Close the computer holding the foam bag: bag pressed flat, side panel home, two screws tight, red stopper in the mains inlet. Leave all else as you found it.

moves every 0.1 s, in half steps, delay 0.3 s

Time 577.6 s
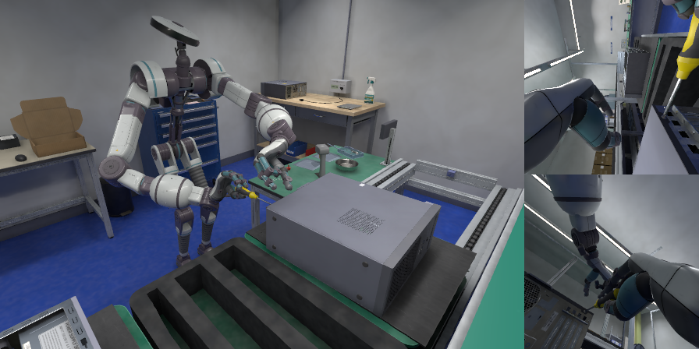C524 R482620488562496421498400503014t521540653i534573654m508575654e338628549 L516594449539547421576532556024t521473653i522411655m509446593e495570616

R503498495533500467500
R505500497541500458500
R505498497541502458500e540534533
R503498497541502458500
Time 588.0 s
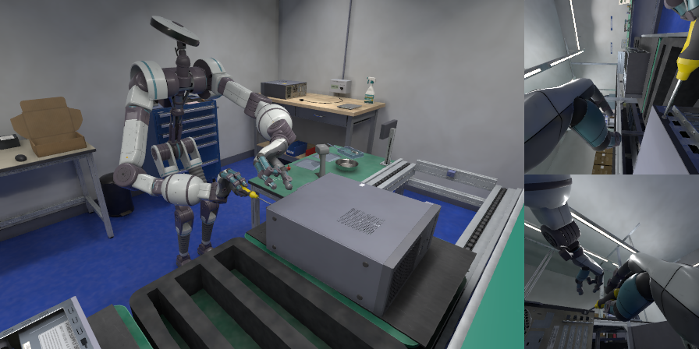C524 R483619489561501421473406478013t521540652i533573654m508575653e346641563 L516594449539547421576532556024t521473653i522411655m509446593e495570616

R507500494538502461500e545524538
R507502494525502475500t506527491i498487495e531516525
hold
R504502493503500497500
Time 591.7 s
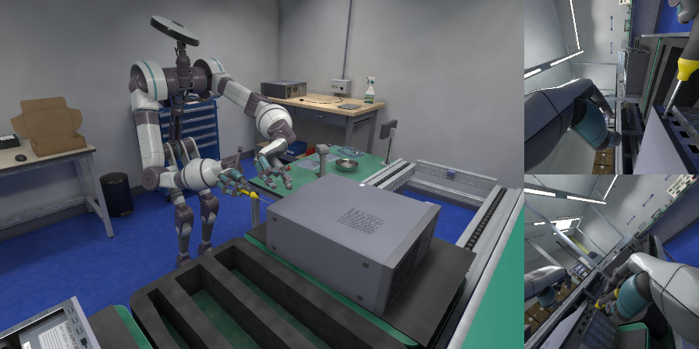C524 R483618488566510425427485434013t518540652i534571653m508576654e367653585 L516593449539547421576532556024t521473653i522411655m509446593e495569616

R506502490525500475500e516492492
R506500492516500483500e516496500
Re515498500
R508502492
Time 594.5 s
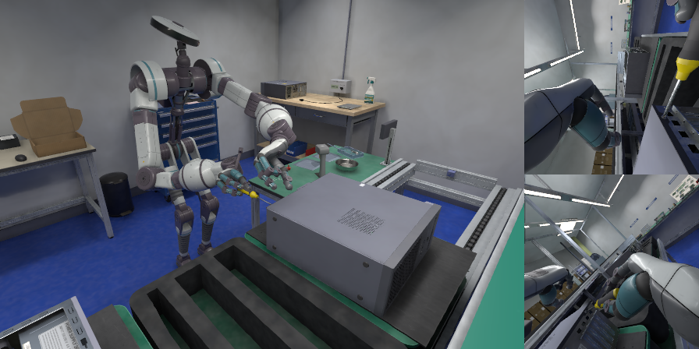C524 R483618489566509425427481434014t524540653i534573654m508574654e364651579 L516594449539547421576532556024t521473653i522411655m509446593e495570616

R495500505
R494500508t500520494i497485495
R492498508m500495498
R490500511t498519494
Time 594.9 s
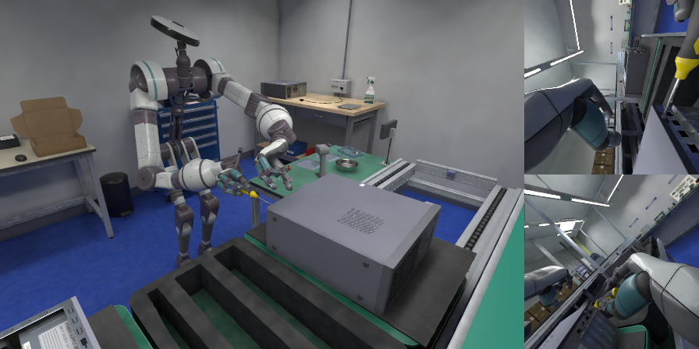C524 R482619489566509425427482434013t529540653i534575654m508572653e363651579 L516594449539547421576532556024t521473653i522411655m509446593e495570616

R488500511
R487500512
R492498508t497519494m500495498
hold
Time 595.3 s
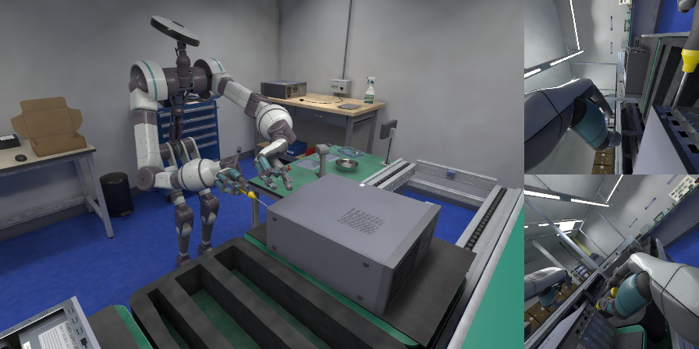C524 R481619491565510425427482434013t529540653i534575654m508572653e361652581 L516594449539547421576532556024t521473653i522411655m509446593e495570616

hold
Rt497520493
hold
hold
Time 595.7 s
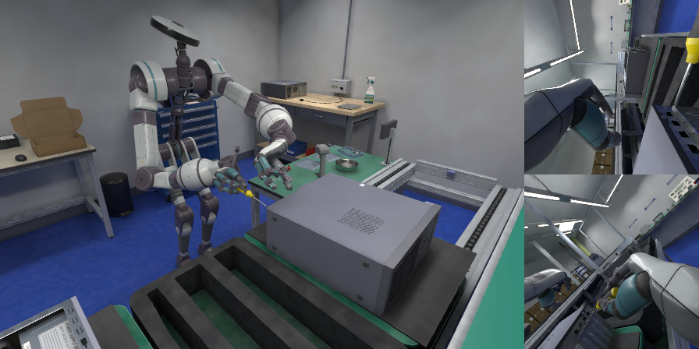C524 R479618492565510425427482434013t527540653i534575654m508572653e360652581 L516594449539547421576532556024t521473653i522411655m509446593e495570616

R489500497500500502500 L507496521
R478500493t498520493i498487495 L517494543
R464498489e465496491 L531492571
R459498486e458496488 L533490587
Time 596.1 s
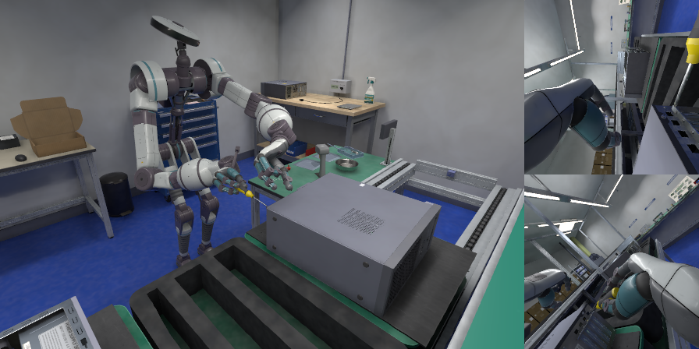C524 R479619492565510425427482434013t525540653i533574654m508573653e360652581 L516594449539547421576532556024t521473653i522411655m509446593e497570617

R455502479500500502500t498520493e456496489 L535490596
R456506474e461496492 L531492595
R462506466e466492488 L533490595
R470510462502500501500 L534490592
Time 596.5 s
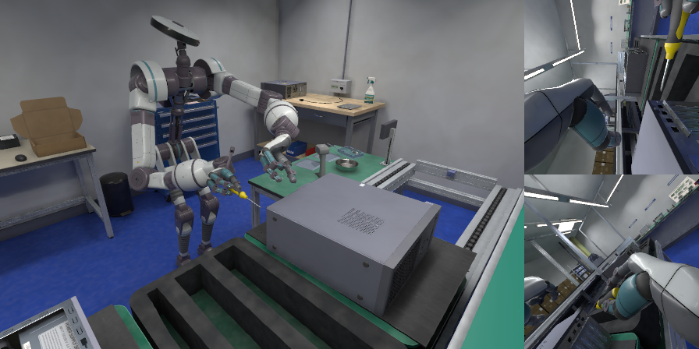C524 R472619489565510425427481434014t524540653i534574654m508574653e351652579 L522592464540547421576532557024t521473653i522411655m509446593e517565636

R473514459 L537492594
R477514458 L534490592
R477514458500500502500 L535490594
R474514457t498520494 L532492593
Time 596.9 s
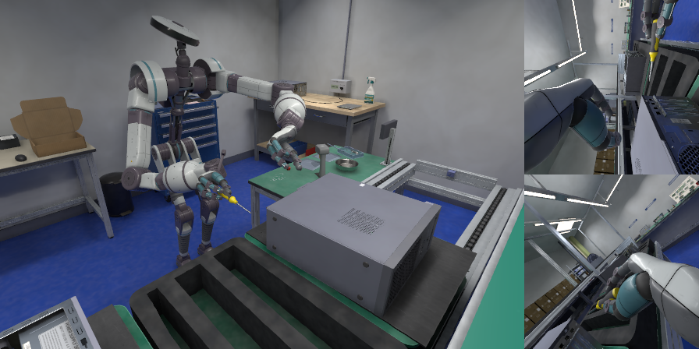C524 R464621482566512426428481433014t523540653i534574654m508574654e345650577 L528590484539547421576532557024t521473653i522411655m509446593e531559655

R475514459 L528496594504496501500
R477512458500500502500e480486480 L522502592506492500500
R477510460 L516504587506488500500
R478512464502500501500 L512514579508486500500e504382547
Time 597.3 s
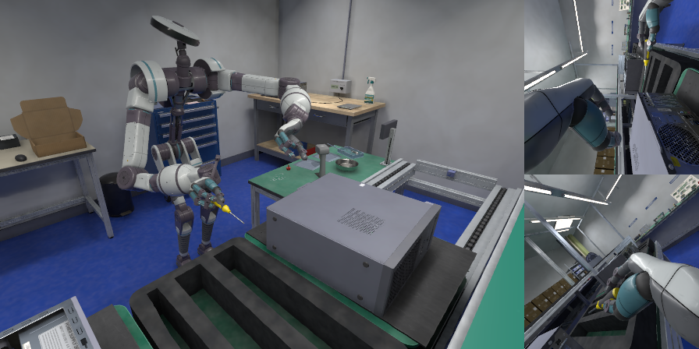C524 R459624473566513426428481433014t522540653i534574654m508574654e341648574 L535589504539547421576532557024t521473653i522411655m509446593e540552674

R480514464 L514514579510486499500
R479512460502498501500 L514518587513484501500
R483514459 L516518593513482501500
R485514456500500502500 L516516595512480499500
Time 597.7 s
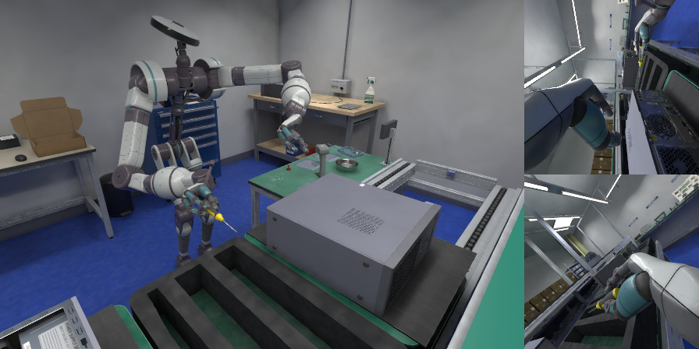C524 R454626465566514426428481433014t522540653i534573654m508575654e338646571 L538590522546550427571529565024t521473653i522411655m509446593e541529685

R490518455500500502500 L514518594512480499500e488428540
R501518454e504490493 L513516592513482501500e493454551
R509518456502500501500e517492479 L516518593513482501500e497472559
R516524459 L514522594513482501500e500484562
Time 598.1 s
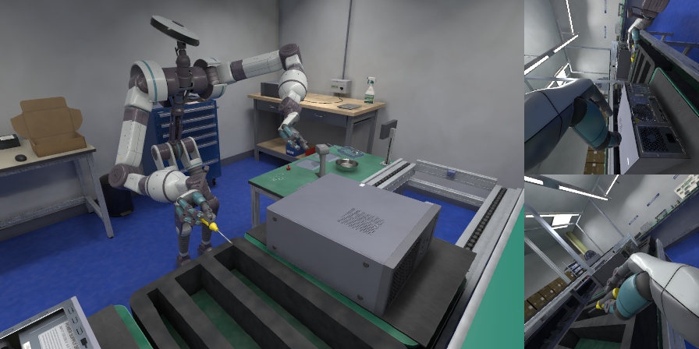C524 R451630456566516427429480432014t522540653i534573654m508575654e337643568 L541594542555555437562524575024t521473653i522411655m509446593e539512694

R520518458 L513516592512482499500e502494572
R523516461500500502500 L513512590510482499500e503504574
R522520463 L511518592510482499500e504516578
R523520463 L511518592510482499500e504530580
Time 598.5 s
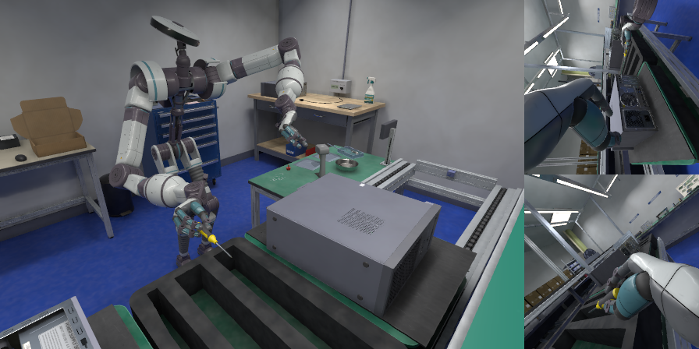C524 R453634446566517427430481432014t521540653i534573654m508575654e342641564 L544599562562560449551519584024t521473653i522411655m509446593e539509709

R523522463 L513518592513482501500e503540582
R525516462 L513516592511482501500e499548585
R521528468502500501500 L511522584511482501500e500558581
R518516473 L509512568508486500500e498552571
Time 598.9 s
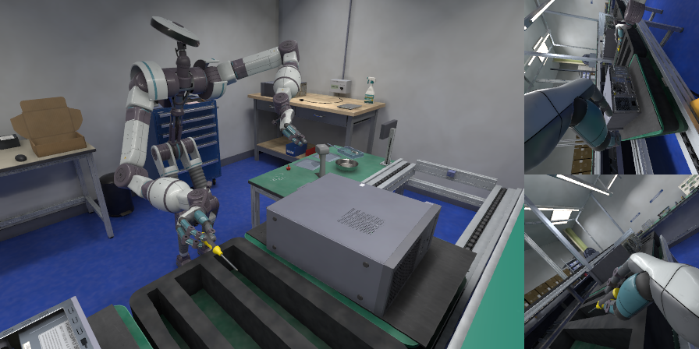C524 R458638438566517427430480431014t521540653i534573654m508575654e351638561 L547602582568563462540512591024t521473653i522411655m509446593e540515726

R512506476 L509504549506490499500e498540554
R508512483500500502500e515492494 L506508538504492499500e496538540
R506506490e510492498 L504506524e496530526
R503496495500500500500e506492500 L502498510502498500500e499510511
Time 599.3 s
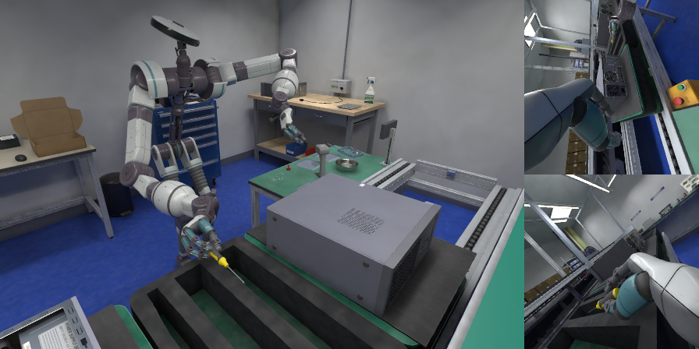C524 R463641431566517427430480431014t521540653i534573654m508575654e357637558 L549606599571566474530506595024t521473653i522411655m509446593e540526741

hold
hold
hold
hold
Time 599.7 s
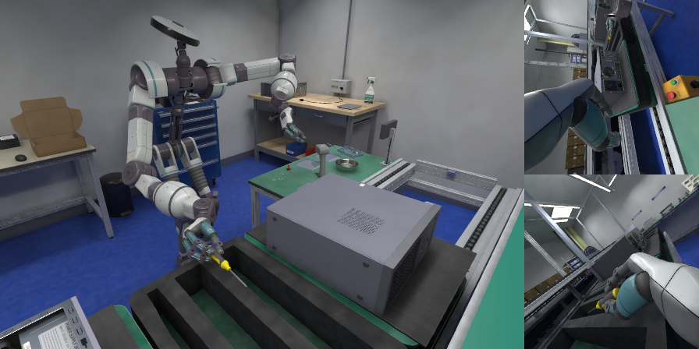C524 R464643430566518428430480431014t521540653i534573654m508575654e359636558 L550607604572566477527504596024t521473653i522411655m509446593e539530745

hold
R500498500
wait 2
R500506500
R500512500
R501518498
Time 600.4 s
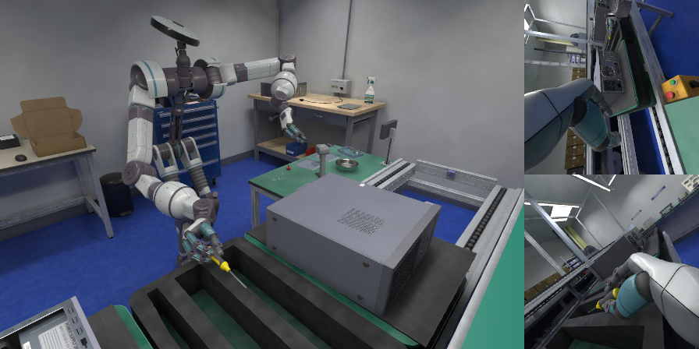C524 R464643429566518427430480431014t521540653i534573654m508575654e359636558 L550607603572566477527504596024t521473653i522411655m509446593e539530745

R501520498
R501520498
R500516498
R500510498
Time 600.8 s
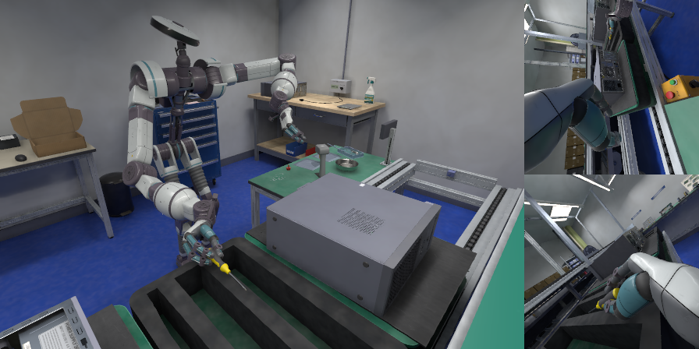C524 R464646429566518427430480431014t521540653i534573654m508575654e360636558 L550607603572566477527504596024t521473653i522411655m509446593e539530745

R500508500
hold
hold
hold
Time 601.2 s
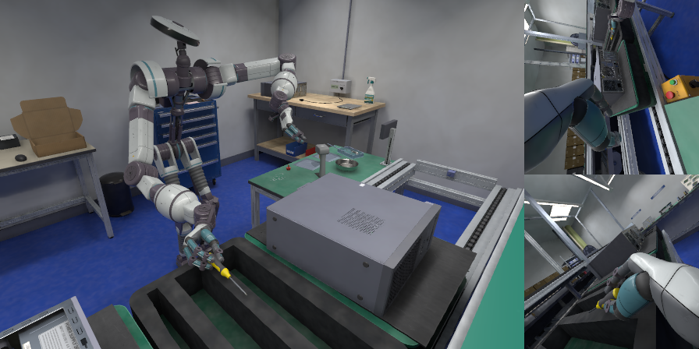C524 R464649429566518427430480431014t521540653i534573654m508575654e361636558 L550607603572566477527504596024t521473653i522411655m509446593e539530745

R500500498
R500504498
R500506500
R500508502
R500508500
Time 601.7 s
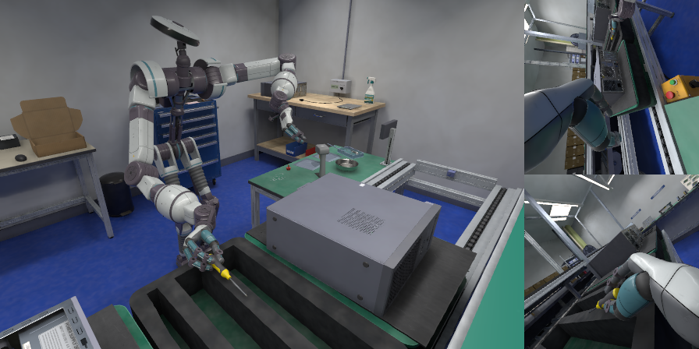C524 R464650428566518427430480431014t521540653i534573654m508575654e361636558 L550607603572566477527504596024t521473653i522411655m509446593e539530745

R500508500
R500508500
R500510500
R500510500
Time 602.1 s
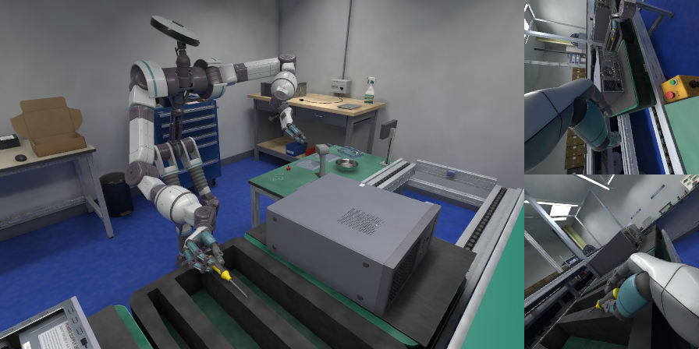C524 R464651429566518427430480431014t521540653i534573654m508575654e362637559 L550607603572566477527504596024t521473653i522411655m509446593e539530745

R500510500
R500500500
hold
hold
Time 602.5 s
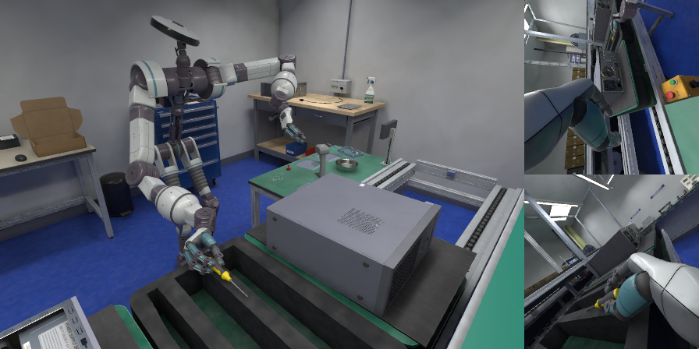C524 R464652429566518427430480431014t521540653i534573654m508575654e362637559 L550607603572566477527504596024t521473653i522411655m509446593e539530745

R500500500
hold
hold
Rt499512496i498493498m500495498
Rt500502500i500499500m500499500
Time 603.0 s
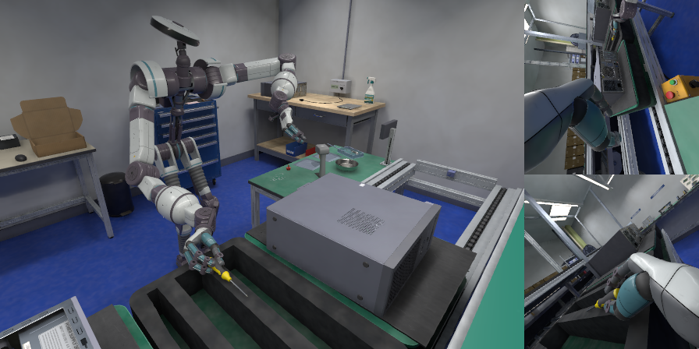C524 R464652429566518427430480431014t521540653i534573654m508575654e362637559 L550607603572566477527504596024t521473653i522411655m509446593e539530745

Rt500499500i500501500m500501500
hold
Rt500500499i500501500m500501500
Rt500499500i500501500m500501500
Rt500497500i500504500m500505500
Rt500492500i500510500m500510500
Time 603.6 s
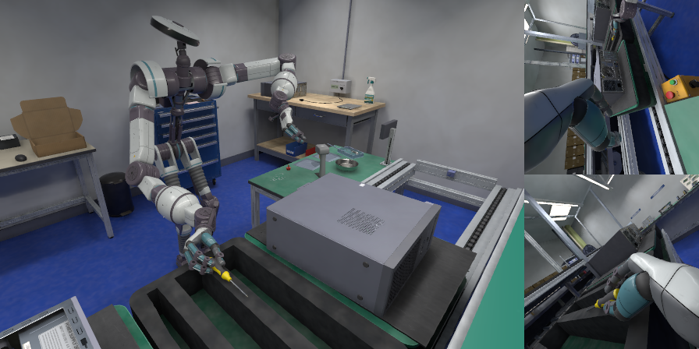C524 R464652429566518427430480431018t521537653i534575654m508577654e362637559 L550607603572566477527504596024t521473653i522411655m509446593e539530745

Rm501510500
Rt500496500i499506501m501506500
Rm501500500
Rt501501500
